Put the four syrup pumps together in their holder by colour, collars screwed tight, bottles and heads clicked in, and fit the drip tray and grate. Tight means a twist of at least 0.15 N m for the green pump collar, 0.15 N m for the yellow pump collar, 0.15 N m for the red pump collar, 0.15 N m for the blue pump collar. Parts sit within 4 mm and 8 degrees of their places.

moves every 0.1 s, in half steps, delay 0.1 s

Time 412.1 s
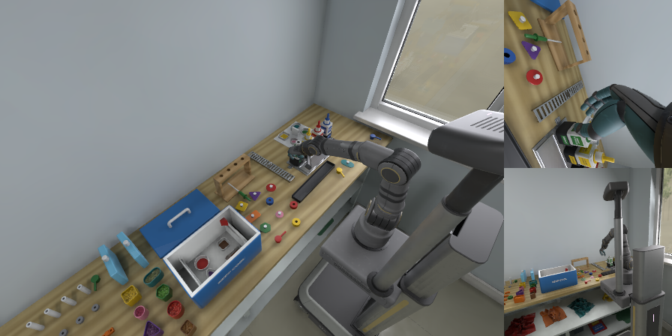C548 R539714451519592534415499552024t513521604i520558606m505557605e598641366

R468500382494452502500
R462504390490442502500
R456506423487436501500
R451508464487432499500
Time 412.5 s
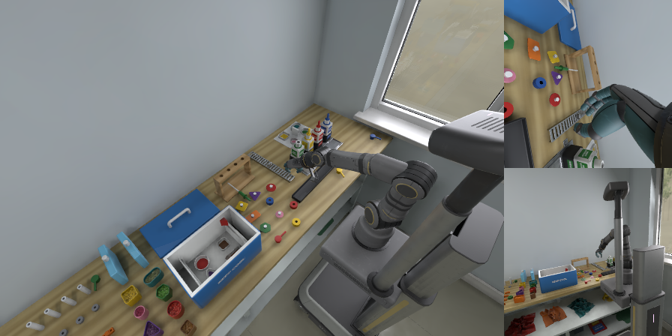C548 R533714430509593536404498527024t513521604i520558606m505557605e605641356

R445512507487432499500
R439514542487430499500
R435514565488430498500
R434516578488430496500
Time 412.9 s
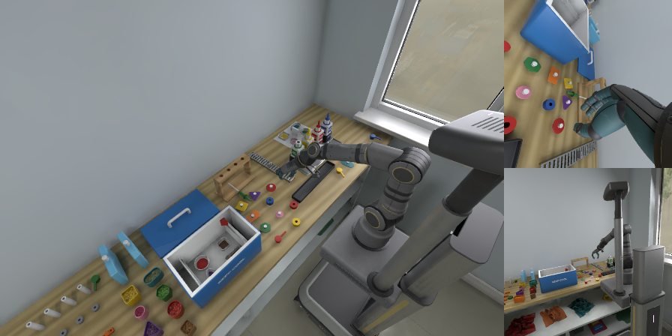C548 R523715428496595530401500486024t513521604i520558606m505557605e603640371

R436516582490432496500e432556648
R437516584492434497500
R443514577497442499500
R449514566501454502500
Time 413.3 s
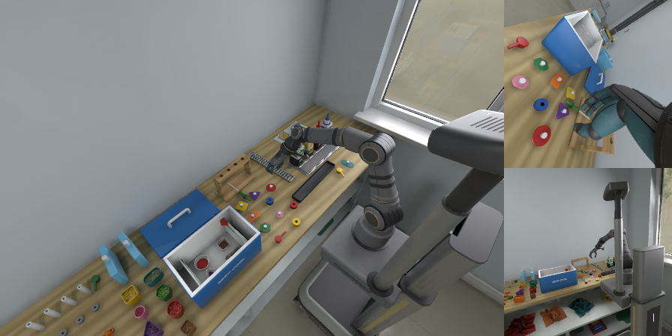C548 R511718441488597519415500447024t513521604i520558606m505557605e591648397

R464510545503468503500
R479504523
R493500509
hold
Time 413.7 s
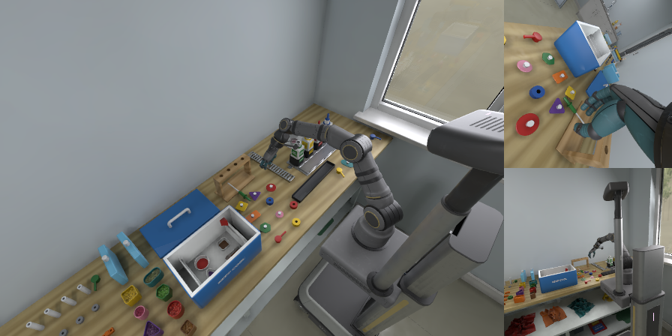C548 R504720450483597516430500429024t513521604i520558606m505557605e583660409

hold
hold
hold
R503498501
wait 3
B500501500
